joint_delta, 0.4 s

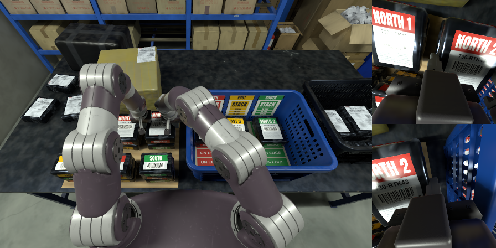R joints -34 57 17 65 -25 39 50, 527 50 148, 21 -18 -96, 3 -98 19, 0. L joints 2 45 16 95 -17 12 15, 522 218 155, 21 7 -98, 3 -100 -6, 0. Torso joints 806. Base. Head 0 55. Camera 18 3 890, 57 0 -82, 0 -100 0

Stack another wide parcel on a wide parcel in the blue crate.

R517362485577535563437500 L463380450550567621463500 B500500500
